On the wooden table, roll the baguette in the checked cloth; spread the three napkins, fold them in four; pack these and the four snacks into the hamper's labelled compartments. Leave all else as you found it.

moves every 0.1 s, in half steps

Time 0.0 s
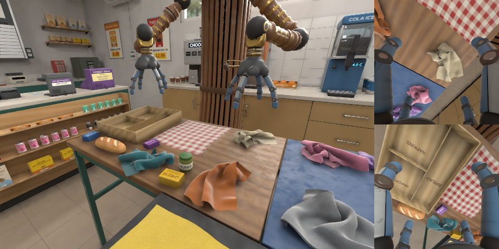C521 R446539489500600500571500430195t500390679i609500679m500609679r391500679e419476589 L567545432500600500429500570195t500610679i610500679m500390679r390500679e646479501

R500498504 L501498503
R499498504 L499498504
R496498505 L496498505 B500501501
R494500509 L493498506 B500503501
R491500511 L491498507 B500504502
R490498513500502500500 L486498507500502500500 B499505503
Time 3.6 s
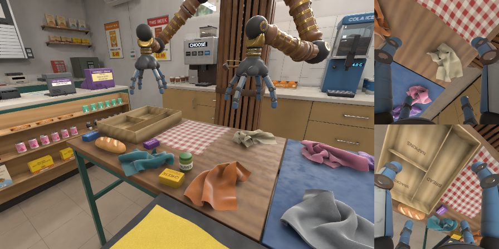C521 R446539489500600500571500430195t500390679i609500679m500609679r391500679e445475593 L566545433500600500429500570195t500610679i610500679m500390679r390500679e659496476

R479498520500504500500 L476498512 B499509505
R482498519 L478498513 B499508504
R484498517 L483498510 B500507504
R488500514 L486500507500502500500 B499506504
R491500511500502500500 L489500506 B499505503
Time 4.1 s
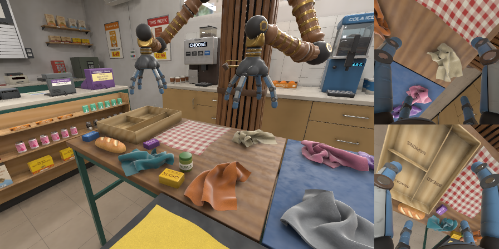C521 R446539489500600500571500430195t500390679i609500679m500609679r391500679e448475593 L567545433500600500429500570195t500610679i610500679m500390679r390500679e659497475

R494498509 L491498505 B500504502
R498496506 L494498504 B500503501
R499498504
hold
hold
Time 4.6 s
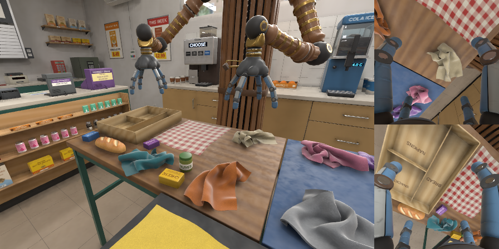C521 R446539489500600500571500429195t500390679i609500679m500609679r391500679e450474593 L567545433500600500429500570195t500610679i610500679m500390679r390500679e659498474

hold
hold
R502498501
hold
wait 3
R502496501e495508496 L502496501e493512495
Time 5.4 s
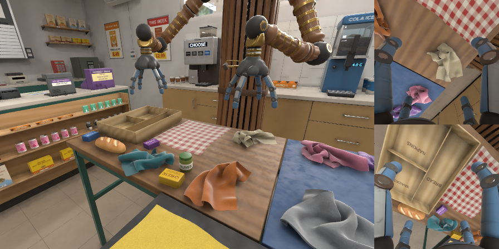C521 R446539489500600500571500429195t500390679i609500679m500609679r391500679e449474593 L567545433500600500429500570195t500610679i610500679m500390679r390500679e659498474

Re491518494 Le492524493
Re490522494 Le491532490
Re490522494 Le489532489
Re490524494 Le490534487
Re489524491 L503500503e490532487
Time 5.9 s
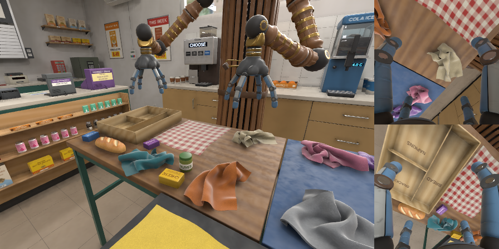C521 R446539489500600500571500429195t500390679i609500679m500609679r391500679e447480593 L566545432500600500429500570195t500610679i610500679m500390679r390500679e658506472

Re490522492 Le490530487
R504500501e492518493 L502500501e497518481
Re494512493 Le501508477
hold
hold
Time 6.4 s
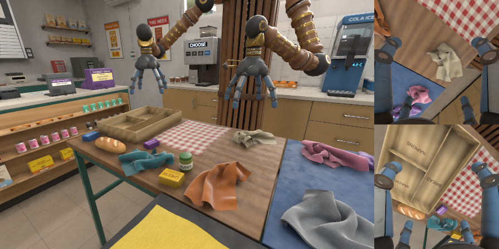C521 R446539489500600500571500429195t500390679i609500679m500609679r391500679e446485592 L566545433500600500429500570195t500610679i610500679m500390679r390500679e657510469

hold
hold
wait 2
L502502501500502500500
L502502501499504502500
L500500500499506502500e494506504
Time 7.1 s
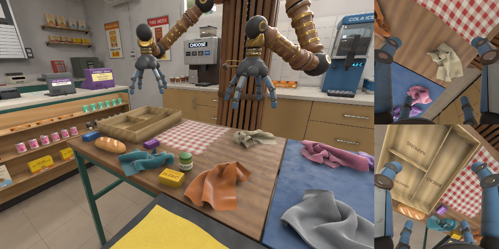C521 R446539489500600500571500429195t500390679i609500679m500609679r391500679e446485592 L566545433500600500430500571195t500610679i610500679m500390679r390500679e658510469

L501500498499506502500e489510511
L498502499499508502500e489508511
L498502499497510501500e488508513
L499504497497512503500e487510516
L497504497499514504500e486512518
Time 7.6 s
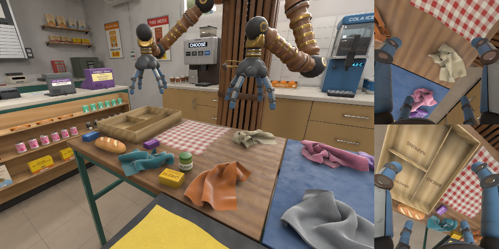C521 R446539489500600500571500429195t500390679i609500679m500609679r391500679e446485592 L565546432498600499436500577195t500610679i610500679m500390679r390500679e656513473

L497502497499516504500e484512519
L498502495497516503500e483512521
L498504495495516502500e480512524
L495504496495518502500e477514525
L495504496497520503500e476514527
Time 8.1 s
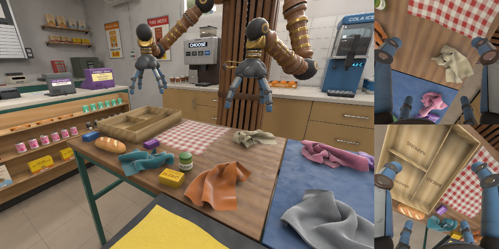C521 R446539489500600500571500429195t500390679i609500679m500609679r391500679e445485592 L563547430495600497450500587195t500610679i610500679m500390679r390500679e651517480

L498504495495522502500e475514529
L499506493495522502500e472514532
L499506493496522500500e470512531
L499504493494524500500e468512532
L499504493494526500500e467512534
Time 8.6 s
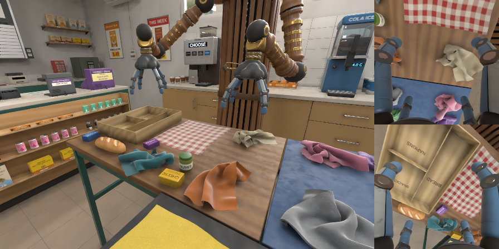C521 R446539489500600500571500429195t500390679i609500679m500609679r391500679e445485592 L562548428492600494471503596195t500610679i610500679m500390679r390500679e644520489

L498504495494526500500e464512535
L500504494494526500500e462510536
L500504494494526500500e460510536
L502504494494526500500e460508536
L503504493493528497500e458506535
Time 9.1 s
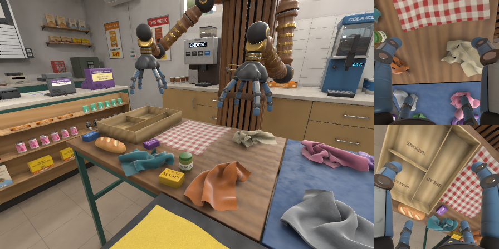C521 R446539489500600500571500429195t500390679i609500679m500609679r391500679e445485592 L561550425490599492497508600195t500610679i610500679m500390679r390500679e634523500

L504504495493528495500e454504533
L503504497495528496500e454502535
L505504498495528496500e454500535
L504504500495530496500e454500533
L507504499496530494500e453498531
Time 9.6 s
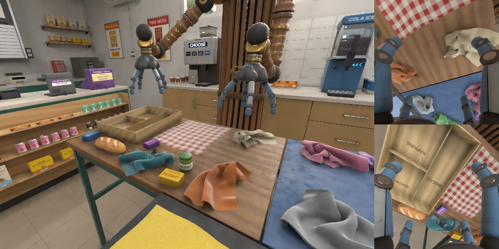C521 R446539489500600500571500429195t500390679i609500679m500609679r391500679e446485592 L561551423491599490523512597195t500610679i610500679m500390679r390500679e621524509

L506504500496530494500e449496531
L506504500496528494500e449494531
L506502500496528494500e448492529
L506500502498528495500e446490526
L507502503499528493500e448488522
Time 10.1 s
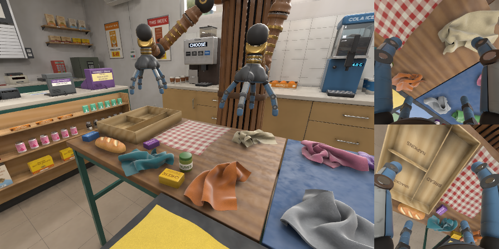C521 R446539489500600500571500429195t500390679i609500679m500609679r391500679e446485592 L562551423492599490553513584195t500610679i610500679m500390679r390500679e608522517

L507502503499528493500e449488520
L506500502500528494500e448486518
L505500504500528494500e448484516
L505500504500526494500e451484515
L507498505500524494500e452484513
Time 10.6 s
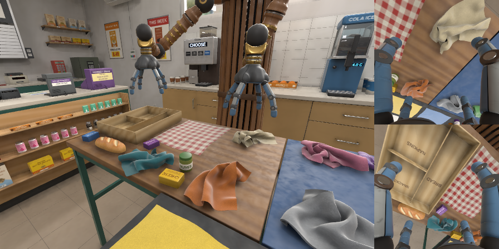C521 R446539489500600500571500429195t500390679i609500679m500609679r391500679e445485592 L563552423495600492575509566195t500610679i610500679m500390679r390500679e594518523

L507498505501524496500e455482510
L504498506501524496500e458482509
L504498506502524494500e458482507
L504498506502522494500e459482505
L504498506503520497500e464482505
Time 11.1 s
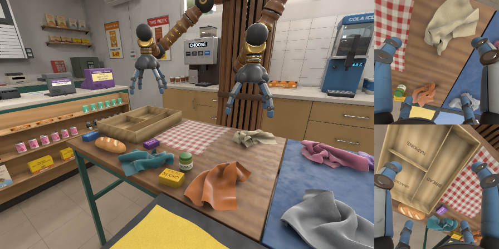C521 R446539489500600500571500429195t500390679i609500679m500609679r391500679e445485592 L564552425498600495588504547195t500610679i610500679m500390679r390500679e583513526

L504498506503520497500e466482504
L502496505503518497500e467482502
L502496505503516499500e471484501
L505498504501516498500e473486502
L505498504501514498500e476486501
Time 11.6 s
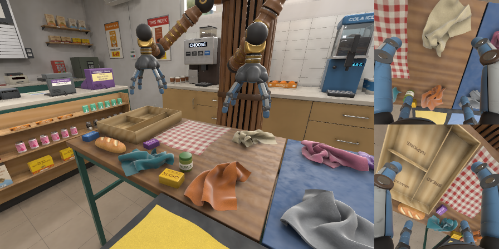C521 R446539489500600500571500429195t500390679i609500679m500609679r391500679e445485592 L564551426499600498595502530195t500610679i610500679m500390679r390500679e575509527

L502498505503512499500e479488498
L502498505503510499500e482490497
L503498503501508498500e484490498
L501496503501506498500e488492497
L503498503502504501500e491494496
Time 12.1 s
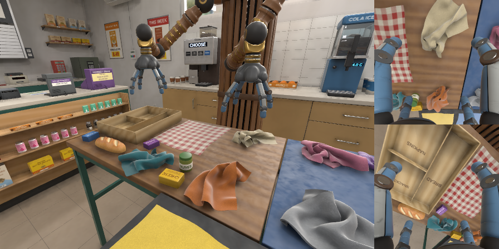C521 R446539489500600500571500429195t500390679i609500679m500609679r391500679e445485592 L564551427500600500598500521195t500610679i610500679m500390679r390500679e571506528

L504500501500502500500e493496497
L504498500500502500500
L502498501
hold
hold
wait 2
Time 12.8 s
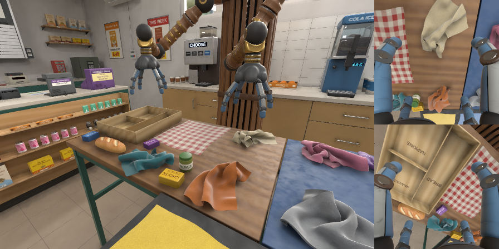C521 R446539489500600500571500429195t500390679i609500679m500609679r391500679e445485592 L564551427500600500598500520195t500610679i610500679m500390679r390500679e570506528

hold
L506498502
hold
hold
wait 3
R502496501e495506496 Le496508494
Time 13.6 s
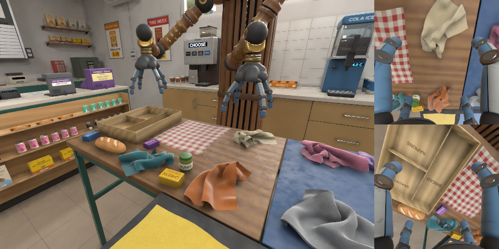C521 R446539489500600500571500429195t500390679i609500679m500609679r391500679e445485592 L564550427500600500598500520195t500610679i610500679m500390679r390500679e570506528

Re493512495 L504498501e494516493
Re492514493 Le492518493
Re492514493 Le491518490
Re490518492 Le489522489
Re490522492 Le488526487
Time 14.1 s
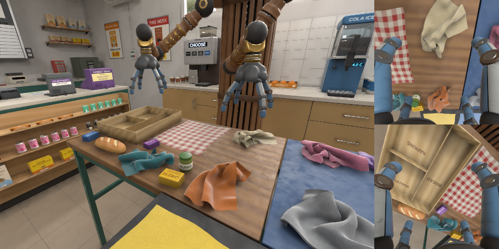C521 R446539489500600500571500429195t500390679i609500679m500609679r391500679e444489591 L564550427500600500598500520195t500610679i610500679m500390679r390500679e569511526

Re489524491 Le486528486
Re487524490 Le475524488
Re486524488 Le461514491
Re487524488 Le451504493
Re487524488 Le451500493
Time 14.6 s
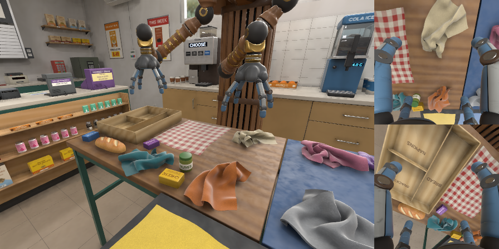C521 R446539489500600500571500429195t500390679i609500679m500609679r391500679e440496589 L564550427499600500598500519195t500610679i610500679m500390679r390500679e561517524

Re487524488 Le454500492
Re488524487 Le456502491
Re488524487 Le459502490
Re488524487 Le463504491
Re487522488 Le465504490
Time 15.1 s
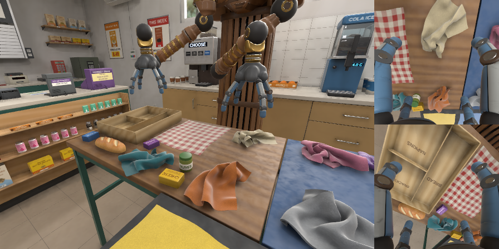C521 R446539489500600500571500429195t500390679i609500679m500609679r391500679e437503587 L564550427500600500598500519195t500610679i610500679m500390679r390500679e549518523

Re487522488 Le468506489
Re490520487 Le474506490
Re491514490 Le478504491
R504500501e490508494 Le481502493
Re491504496 Le485502494
